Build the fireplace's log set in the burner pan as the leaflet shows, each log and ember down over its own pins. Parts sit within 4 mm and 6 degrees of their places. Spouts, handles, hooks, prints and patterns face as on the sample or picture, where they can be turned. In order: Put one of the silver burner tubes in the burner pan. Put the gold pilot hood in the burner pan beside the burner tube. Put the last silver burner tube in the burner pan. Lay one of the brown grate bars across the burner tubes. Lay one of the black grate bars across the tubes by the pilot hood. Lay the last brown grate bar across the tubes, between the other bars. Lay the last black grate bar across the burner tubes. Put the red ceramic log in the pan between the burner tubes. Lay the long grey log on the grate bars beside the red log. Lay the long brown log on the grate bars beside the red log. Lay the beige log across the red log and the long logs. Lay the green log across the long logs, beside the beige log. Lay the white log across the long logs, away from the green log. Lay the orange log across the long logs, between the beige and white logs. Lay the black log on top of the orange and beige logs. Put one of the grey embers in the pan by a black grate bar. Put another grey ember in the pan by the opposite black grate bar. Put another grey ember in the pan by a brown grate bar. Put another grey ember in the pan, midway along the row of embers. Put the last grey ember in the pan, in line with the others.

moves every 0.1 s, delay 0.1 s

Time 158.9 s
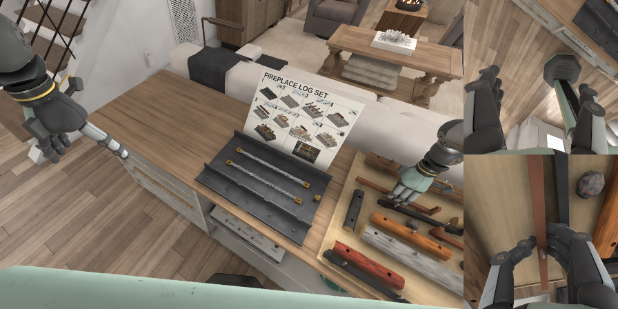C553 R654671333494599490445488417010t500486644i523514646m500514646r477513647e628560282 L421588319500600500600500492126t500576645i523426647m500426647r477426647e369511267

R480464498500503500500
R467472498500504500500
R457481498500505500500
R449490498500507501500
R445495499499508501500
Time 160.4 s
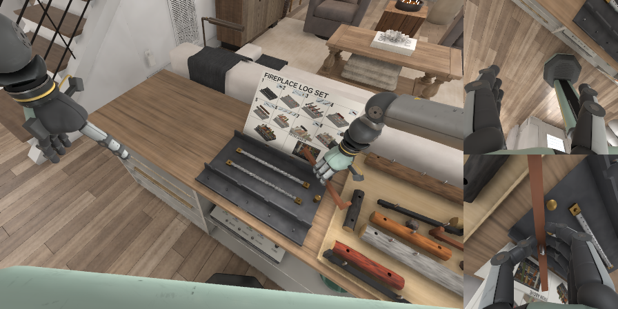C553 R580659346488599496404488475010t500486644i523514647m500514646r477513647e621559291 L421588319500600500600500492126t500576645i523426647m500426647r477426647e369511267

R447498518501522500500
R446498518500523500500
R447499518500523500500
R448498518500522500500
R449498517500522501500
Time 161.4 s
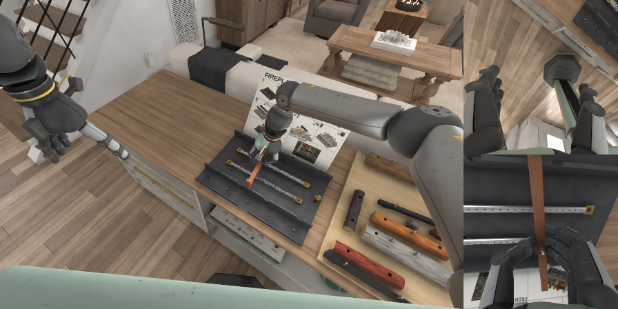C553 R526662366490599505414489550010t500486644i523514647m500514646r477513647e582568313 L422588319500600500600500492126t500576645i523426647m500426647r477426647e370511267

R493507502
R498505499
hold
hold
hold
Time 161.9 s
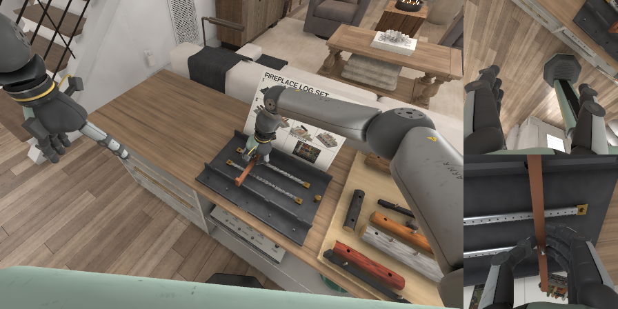C553 R523665367491599507417489555010t500486644i523514647m500514646r477513647e579570313 L422588319500600500600500492126t500576645i523426647m500426647r477426647e369511267

hold
hold
R503497499
hold
hold
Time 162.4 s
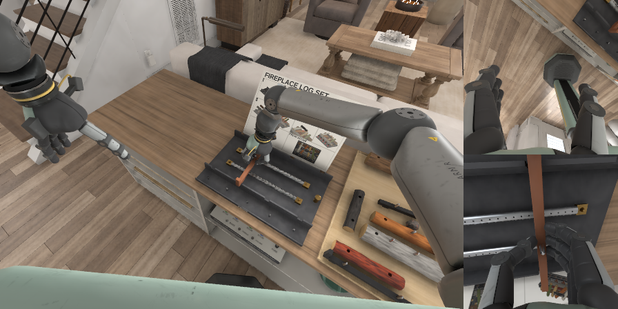C553 R523665367491599507417489554010t500486644i523514647m500514646r477513647e579570313 L422588319500600500600500492126t500576645i523426647m500426647r477426647e369511267

hold
R501498499498501501500
R501498500496501502500
R501497500495500502500
R501497500496500501500
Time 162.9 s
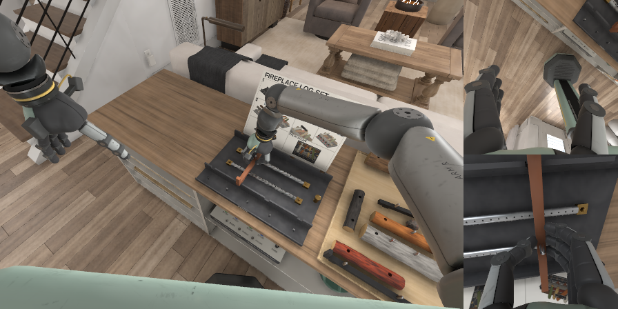C553 R523665367489599502417490556010t500486644i523514647m500514646r477513647e577570313 L422588319500600500600500492126t500576645i523426647m500426647r477426647e369511267

R501497500498500501500
hold
hold
hold
R501499499
R501501499
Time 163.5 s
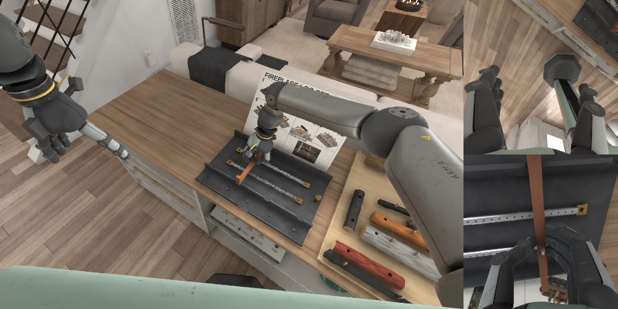C553 R523665368488599500418490556010t500486644i523514647m500514646r477513647e576570314 L422588319500600500600500492126t500576645i523426647m500426647r477426647e369511267

R501504498
R501506498
R501507499
R501507499
R501506498
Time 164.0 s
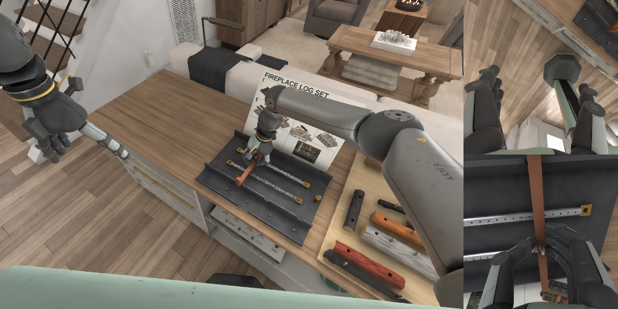C553 R524669368488599500418490556010t500486644i523514647m500514646r477513647e575572313 L422588319500600500600500492126t500576645i523426647m500426647r477426647e370511267

R501504498
hold
hold
hold
R501501498
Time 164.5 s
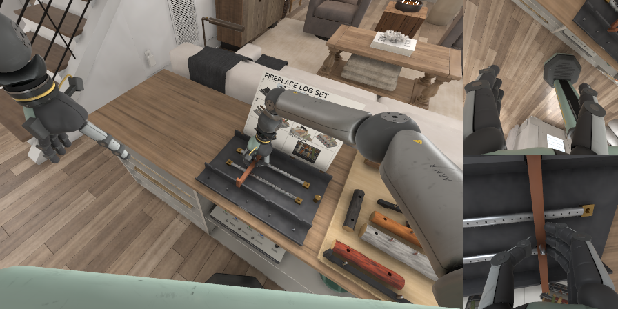C553 R524670368488599501418490556010t500486644i523514647m500514646r477513647e575572314 L422588319500600500600500492126t500576645i523426647m500426647r477426647e370511268

R501498498
R501496498i500482492
R500496497
R500498497
R500501498
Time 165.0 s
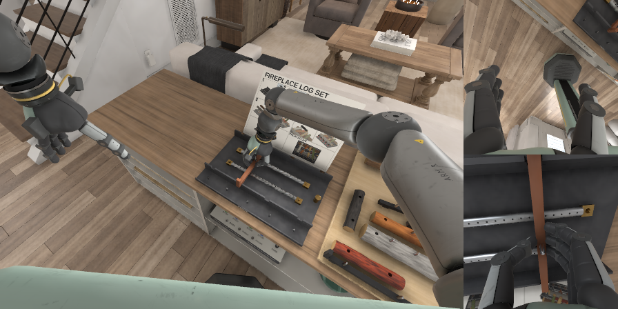C553 R523670367488599500417490556010t500486644i523514647m500514646r477513647e575572313 L422588319500600500600500492126t500576645i523426647m500426647r477426647e370511267

R501502499
R501501499
R501501498
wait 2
R501499498
R501498498
R501498498
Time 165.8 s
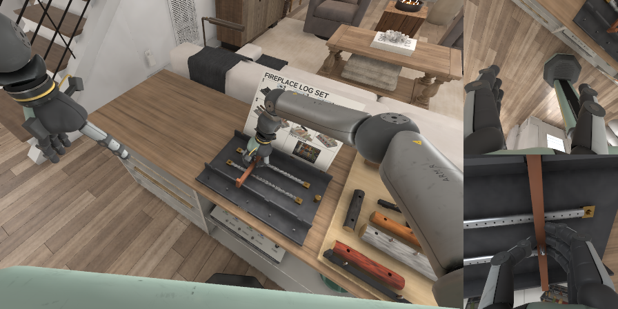C553 R523671367488599500418490556010t500486644i523514647m500514646r477513647e575573313 L422588319500600500600500492126t500576645i523426647m500426647r477426647e370511267

R500498497
R500499497
R500501498
hold
hold
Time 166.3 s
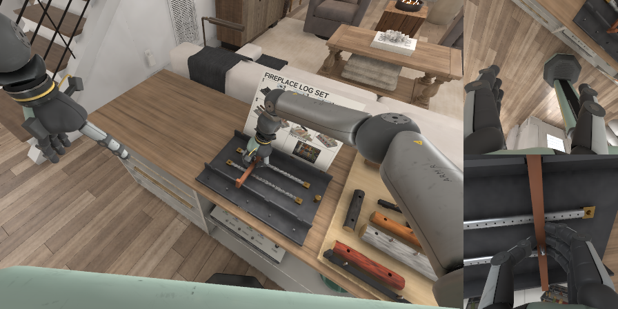C553 R523671367488599500418490556010t500486644i523514647m500514646r477513647e575573313 L422588319500600500600500492126t500576645i523426647m500426647r477426647e369511267

hold
R500502498t500514494i500490496m500492497r500491497
Rt500501500i500499500m500499500r500499500
Rt500499500i500501500m500501500r500501500
hold
Rt500500499i500501500m500501500r500501500
Rt500500499i500501500m500501500r500501500
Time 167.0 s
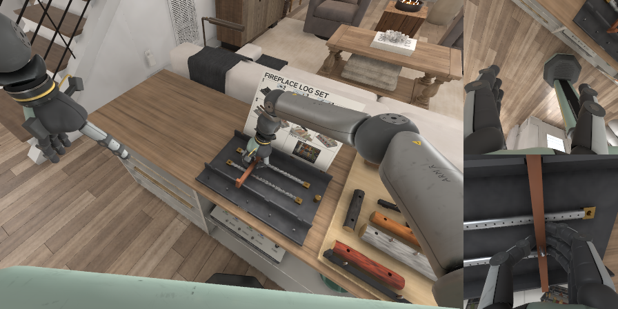C553 R523671367488599500418490556014t500484644i523516647m500515646r477515647e575573313 L422588319500600500600500492126t500576645i523426647m500426647r477426647e370511267

Rt500496500i500505500m500505500r500505500
Rt500494500m500505500r500505499
Rt500494500
Rt500497501r500502500
R501497499
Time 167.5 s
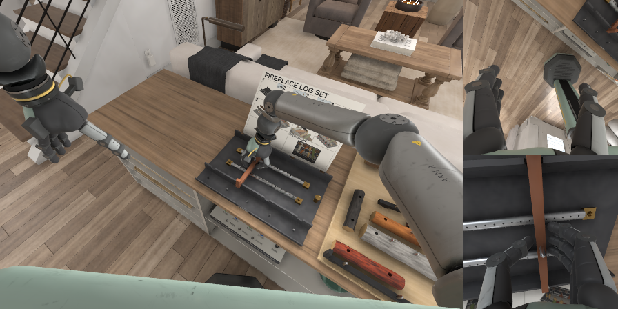C553 R523671367488599500418490556025t500478645i523520647m500521646r477520646e575573313 L422588319500600500600500492126t500576645i523426647m500426647r477426647e370511267

R501493499
R501487499
R502479499500499500500
R505473498500498500500e507480503
R510471495500497500500e513475502
